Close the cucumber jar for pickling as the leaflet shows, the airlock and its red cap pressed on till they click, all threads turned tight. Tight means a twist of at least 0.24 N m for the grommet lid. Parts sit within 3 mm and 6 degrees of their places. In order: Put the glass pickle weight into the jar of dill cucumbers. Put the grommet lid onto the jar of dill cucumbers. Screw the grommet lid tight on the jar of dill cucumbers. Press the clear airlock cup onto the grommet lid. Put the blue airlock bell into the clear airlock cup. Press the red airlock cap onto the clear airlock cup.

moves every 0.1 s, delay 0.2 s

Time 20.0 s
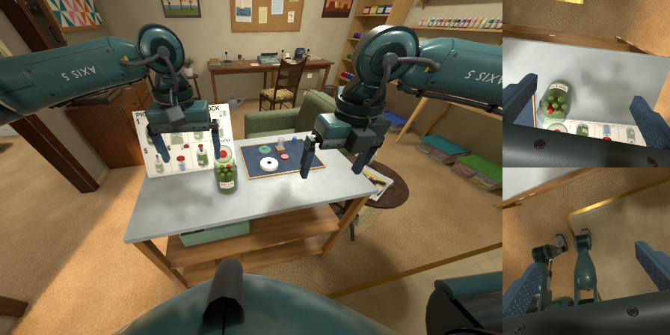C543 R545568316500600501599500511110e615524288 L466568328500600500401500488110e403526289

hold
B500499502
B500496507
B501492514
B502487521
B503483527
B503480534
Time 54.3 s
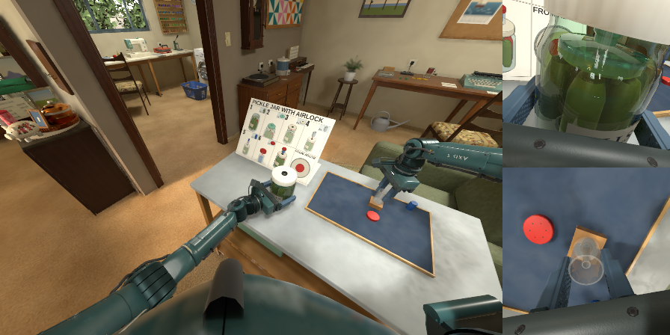C543 R628630349500600500506500600035e623544281 L536632358584508553553500415096e450607269

R499488500
R496474500
R483465501
R470462502e502485495
R460464503e498483502
R454469503
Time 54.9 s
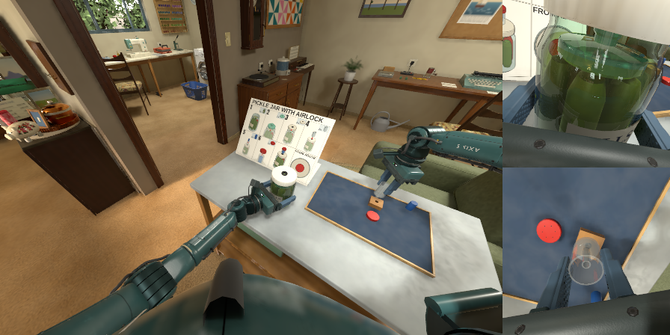C543 R623618350500600500506500600034e625541278 L536632358584508553553500415096e450607270

R451474503
R451477504
R449478504
R449480503499499500500
R448482504
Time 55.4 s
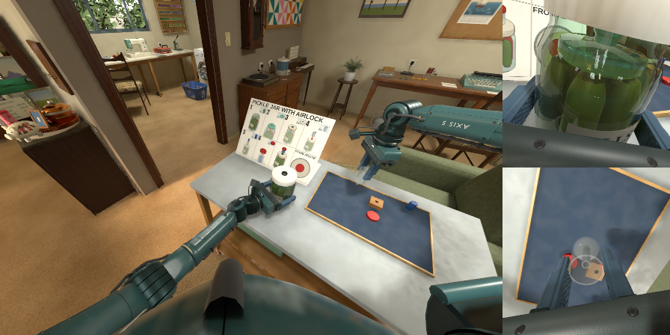C543 R599604352500600501506499600034e622534281 L536632358584508553553500415096e450607269

R447483504
R447485504e476486522
R447486504
R446488504
R446490504
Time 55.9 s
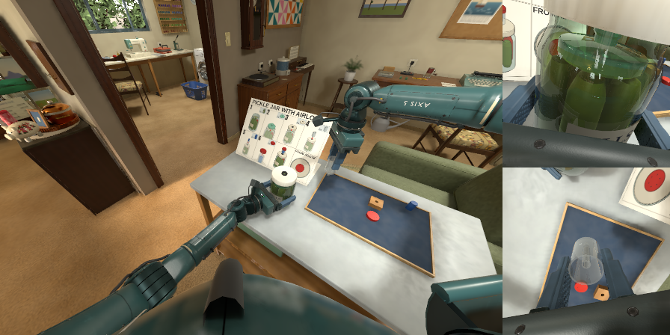C543 R570594354500600500506500600034e612527292 L536632358584508553553500415096e450607269

R446493504
R448496504500500500500
R459504503
R472509502
R487507501
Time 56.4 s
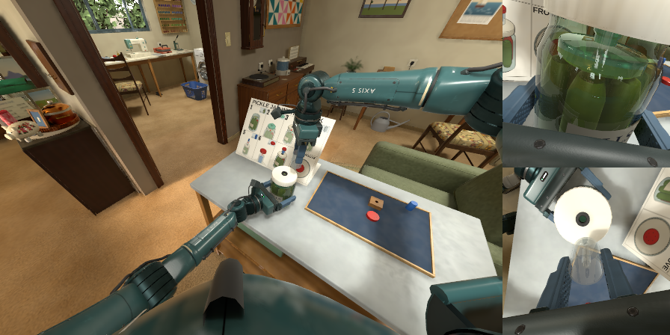C543 R538589356500600500506500600034e594524304 L537632358584508553553500415096e450607269

R496502500
hold
hold
R500504501
R499508501
R499510501
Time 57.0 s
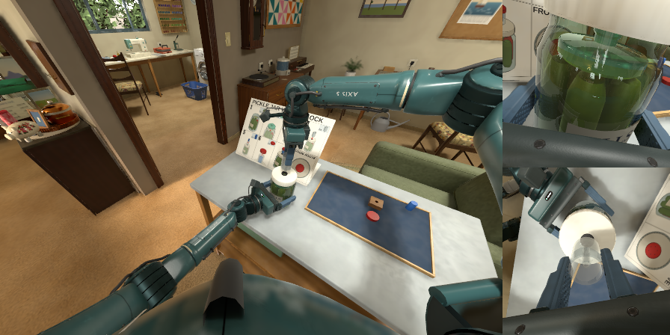C543 R533592357500600500506500600034e588525307 L536632358584508553553500415096e450607269

R500508501
R500505500
hold
hold
hold
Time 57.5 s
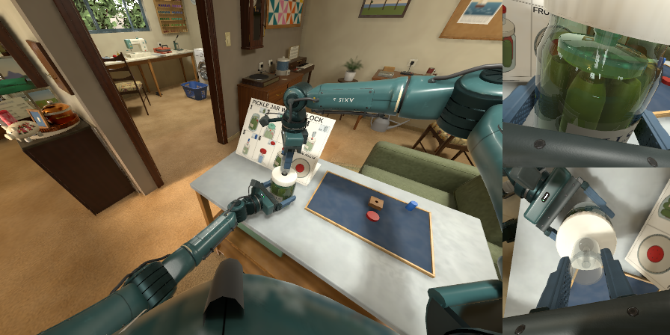C543 R532596357500600500506500600034e588526308 L536632358584508553553500415096e450607269

R501504500
R501510500e498501501
R500512500
R500513500
R500514500
hold
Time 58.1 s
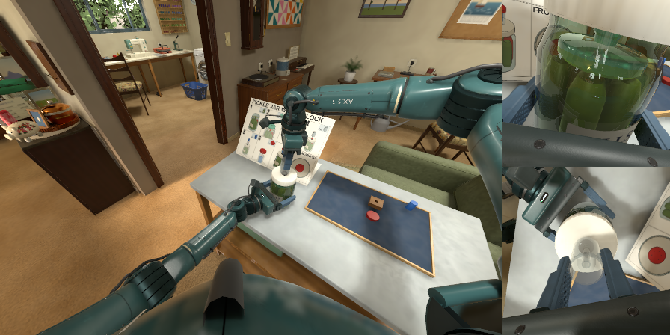C543 R532597357500600500506500600034e587526309 L536632359584509553553500415096e450607270

hold
R500509500
R500505500
R500501500
R500497500
hold
